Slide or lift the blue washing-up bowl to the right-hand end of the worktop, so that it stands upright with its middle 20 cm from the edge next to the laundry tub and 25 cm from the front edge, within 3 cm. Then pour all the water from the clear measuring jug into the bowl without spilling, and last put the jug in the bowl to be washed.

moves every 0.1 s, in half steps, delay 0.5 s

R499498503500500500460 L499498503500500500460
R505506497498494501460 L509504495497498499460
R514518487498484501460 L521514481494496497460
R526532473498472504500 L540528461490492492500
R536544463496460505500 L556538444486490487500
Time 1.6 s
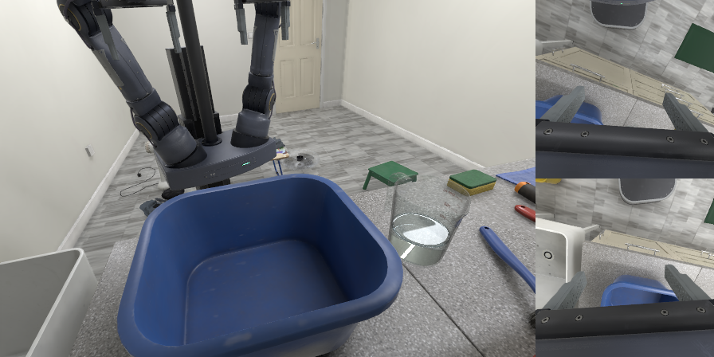C530 R438506395500600500586500551110e386480444 L498506437500600500586500551110e502478509

R545554455493452504467 L566544434483488487460
R550560450491448505500 L573546430480486486462
R552564446491444505500 L575548426478486485500
R553566444491442505500 L577550425479486484500
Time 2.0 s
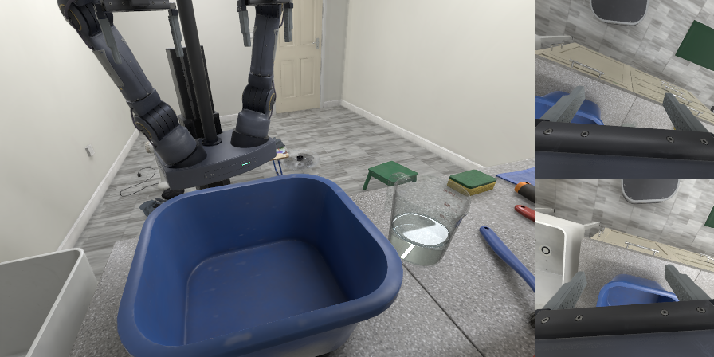C530 R441510392499600499580502560098e388481442 L502509433503600496584500554101e502478508

R553564444490442503500 L577550425479486484500
R551562445489444502500 L575548426479486484500
R549566448489444502500 L575548426478486485500
R546572452489444502500 L575546426478486485500
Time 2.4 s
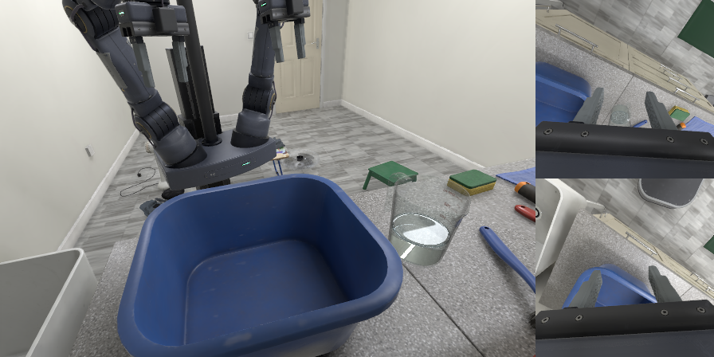C530 R451522382496600493552508585065e395483435 L517519418513598484579499561048e504479503

R539574459491448501500 L575548426479486484500
R527572468493458500500 L575546426479486484500
R515558478495468499500 L575546426479486484500
R506542490495480499500 L573546427478488485500
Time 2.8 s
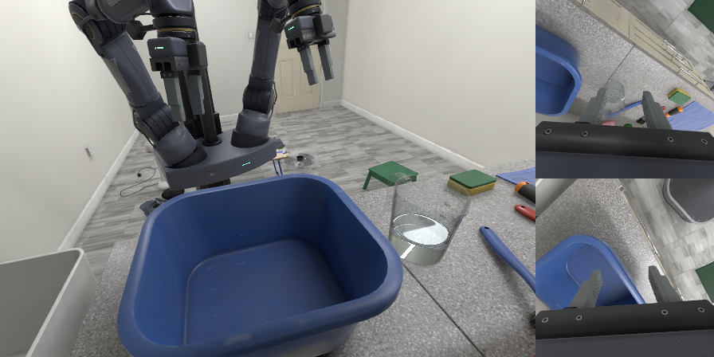C530 R462536370498599486514514598065e402486428 L533529402526593473572500569048e505482495

R501524497497490499500 L573548430480488486500
L574550432481488488500
R500500500 L568556435485490490500
R500498500499500498500 L559558442489494493500
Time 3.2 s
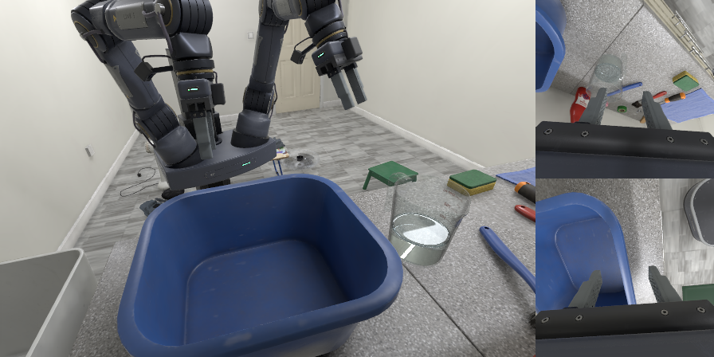C530 R469551362503598481482519596065e405490422 L549540386539585464565503576048e506487483

R499498503 L546550457493496495500
L532540472
L518522487
L507510496
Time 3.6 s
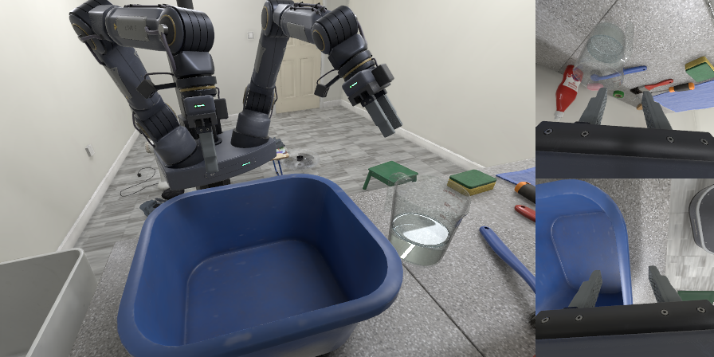C530 R469555362504598480478520595065e404490422 L564551372548577458559507581048e509496470

hold
L498498501
hold
hold
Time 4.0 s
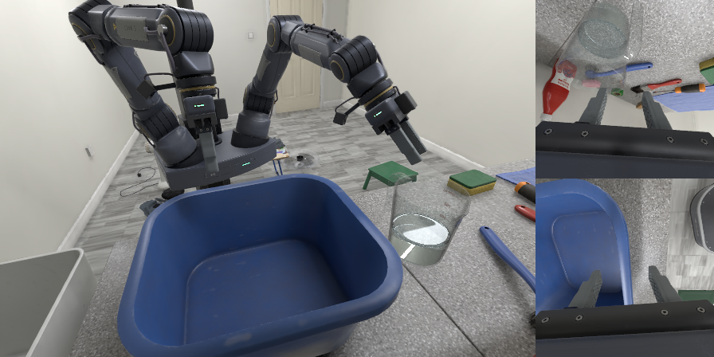C530 R469555362505598480478521595065e404490422 L572560365551574457558508581048e512504463

hold
hold
R499498503 L498496504
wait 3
R500512500 L510514494
R501530495 L521532485
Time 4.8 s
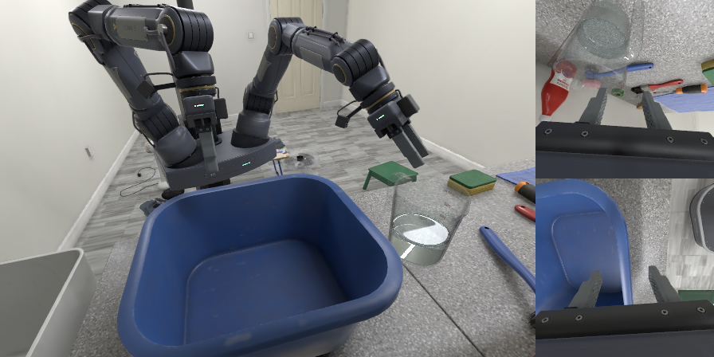C530 R469555362505598480478521595065e404490422 L572560365551574456558508581048e512504462

R503550489 L533550474
R505560488 L537556469
R505564488 L532550472
R503560489 L522534482499500498460
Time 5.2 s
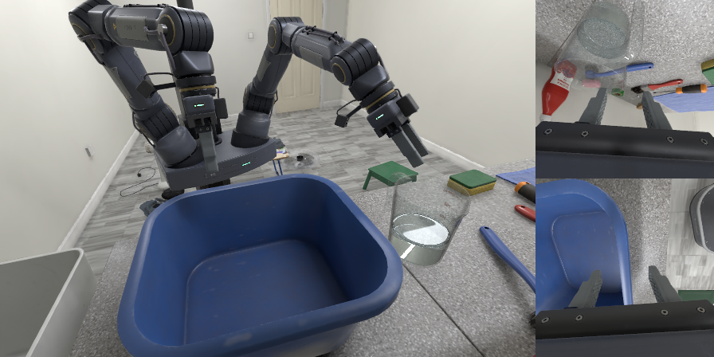C530 R469555362505598480478521595065e404490422 L572560365551574456558508581048e512505462

R501548490 L513516490499500498460
R501532495500498500460 L505506497500500500460
R501518497500500500460
R500506500500500500460 L499498503500500500467
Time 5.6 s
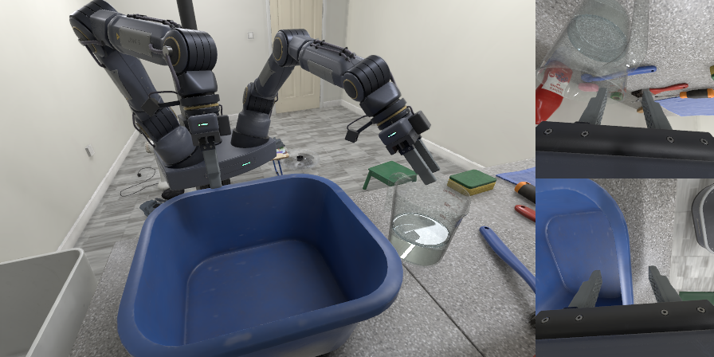C530 R470565359505598480478521595065e406493418 L579570359551575457558508581048e517517455

hold
R501498502500500500460
R501500502500500500465
hold
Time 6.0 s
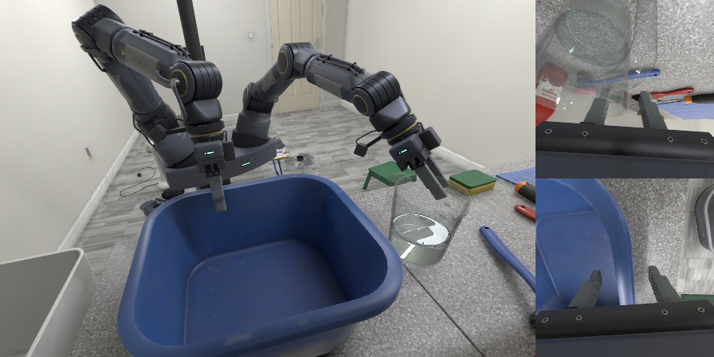C530 R470575357505598480477521595065e408495415 L581574357551574457557508581026e518520453

R499498503
hold
hold
hold
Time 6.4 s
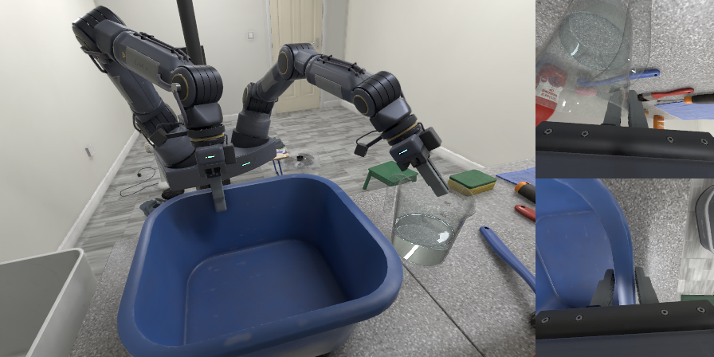C530 R470575357505598480478520595025e408495415 L581574357551574457558508581008e518521453

hold
hold
R499496503
hold
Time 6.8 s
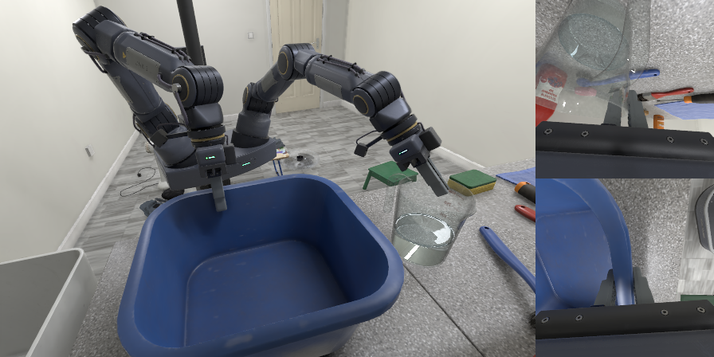C530 R470576357505598480477520595021e408495415 L581574357551574457558507581008e518521453

hold
R483496498 L484498500498498501500
R466496494 L467498499498494501500
R444496487 L443498494497492499500
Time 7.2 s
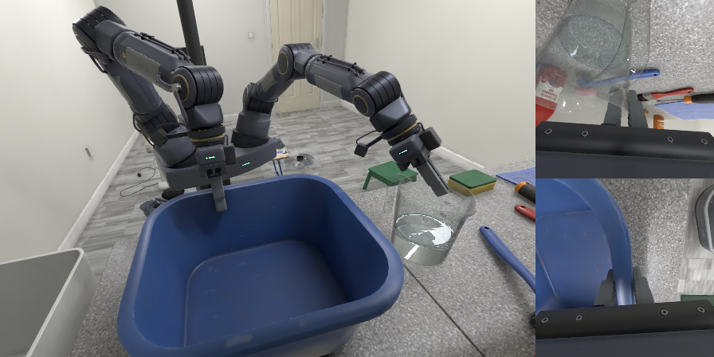C530 R470576357505598480477520595021e408495415 L581574357551574457558507581008e518521453

R431496480 L428496491497490499500
R420496477 L415496489498488501500
R415496478 L412498489498486501500
R419496480 L417498488498486501500
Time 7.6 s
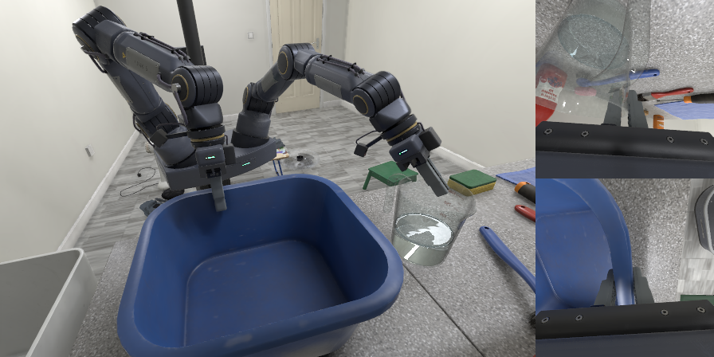C530 R469576357505598481476520595021e406495415 L580574356552574458557507582008e516520453

R432496482 L429498493498490501500
R451496487 L449498495497492499500
R465494492 L466498497
R482494497 L483498498498498501500
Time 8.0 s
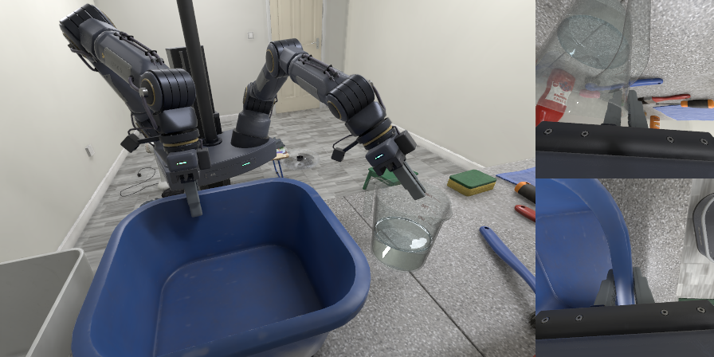C530 R454576352505598481476519595021e397493417 L565574354555574462550507586008e505517450

L494498501
hold
hold
hold
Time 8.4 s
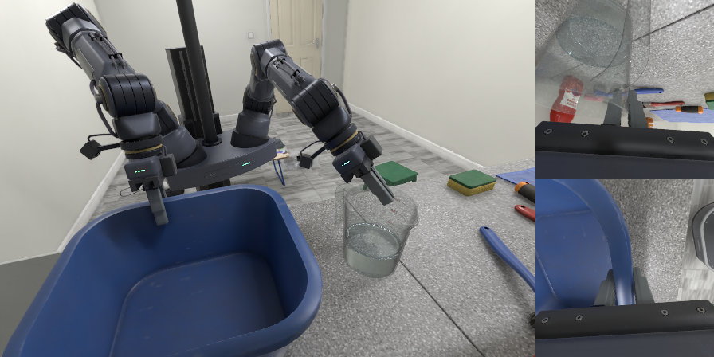C530 R441576349505598481477519595021e392492419 L551574352558574466543508590008e497518448

hold
hold
R504494502 L502498503
hold
